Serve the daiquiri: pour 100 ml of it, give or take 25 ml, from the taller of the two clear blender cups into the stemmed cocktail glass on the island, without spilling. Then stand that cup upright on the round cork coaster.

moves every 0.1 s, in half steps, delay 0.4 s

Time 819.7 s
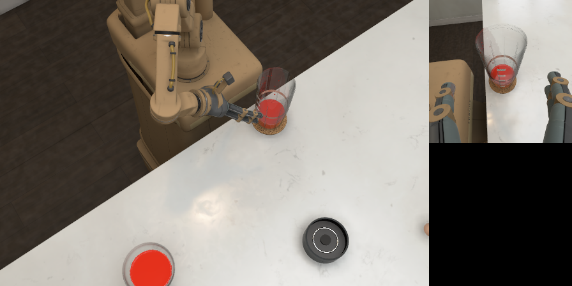C565 R512725384570557542551500414106t500436622i510563623m490563623e475667406

hold
hold
hold
hold
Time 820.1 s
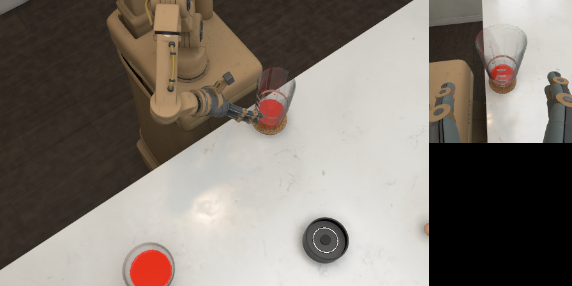C565 R512725384570557542551500414106t500436622i510563623m490563623e475667406

hold
hold
hold
hold
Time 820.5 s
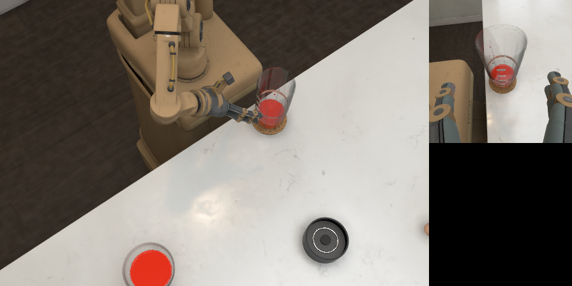C565 R512725384570557542551500414106t500436622i510563623m490563623e475667406

hold
hold
hold
hold
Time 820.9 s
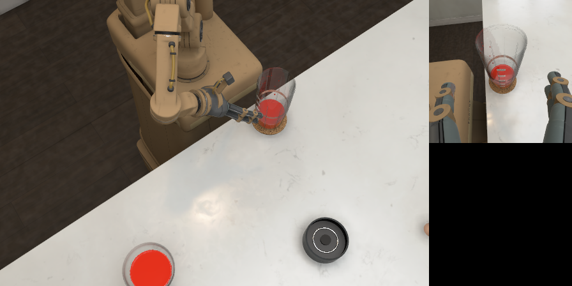C565 R512725384570557542551500414106t500436622i510563623m490563623e475667406

hold
hold
hold
hold
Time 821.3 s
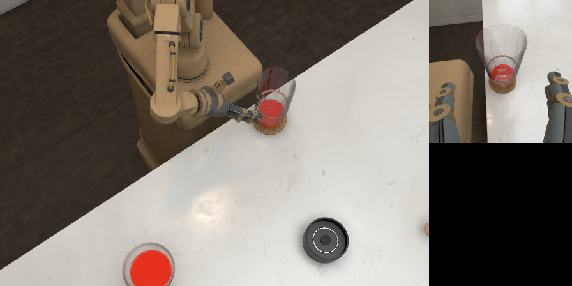C565 R512725384570557542551500414106t500436622i510563623m490563623e475667406

done
